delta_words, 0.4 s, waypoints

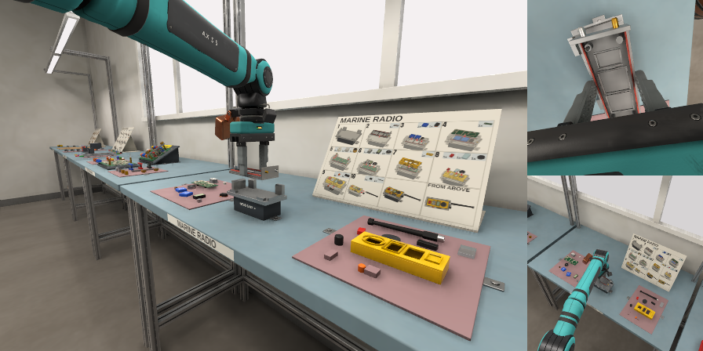R -27 100 623, 0 100 0, -74 0 -67, 55. Camera 216, 0 18 98, 100 1 0

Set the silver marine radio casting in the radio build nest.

R right 3 down 14 near 6 ccw 2 close 12
